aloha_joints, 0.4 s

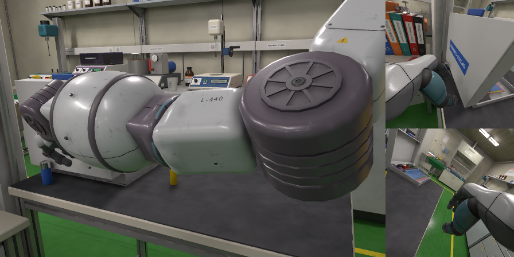R joints 22 43 -35 142 15 -66 34, 489 -71 208, 31 15 -94, 83 44 35, 46, tips 21 25 153, 30 91 155, 6 91 155. L joints -3 55 20 85 86 -46 14, 581 676 121, 30 -55 -78, -88 -48 0, 50, tips 21 -23 153, 30 -93 155, 6 -94 155. Torso joints 552. Base. Camera -189 880 377, 78 -57 -25, -59 -80 -3
[-0.056, 0.959, 0.353, 1.485, 1.499, -0.798, 0.244, 0.42, 0.021, -0.023, 0.153, 0.030, -0.093, 0.155, 0.006, -0.094, 0.155, 0.380, 0.757, -0.619, 2.477, 0.265, -1.154, 0.590, 0.38, 0.021, 0.025, 0.153, 0.030, 0.091, 0.155, 0.006, 0.091, 0.155, 0.552, 0.000, 0.000, 0.000]

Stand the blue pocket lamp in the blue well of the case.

[0.284, 0.961, 0.129, 1.186, 1.573, -0.831, 0.091, 0.42, 0.021, -0.023, 0.153, 0.030, -0.093, 0.155, 0.006, -0.094, 0.154, 0.379, 0.758, -0.617, 2.477, 0.268, -1.151, 0.591, 0.38, 0.022, 0.025, 0.153, 0.030, 0.091, 0.155, 0.006, 0.091, 0.155, 0.552, 0.000, 0.000, 0.000]
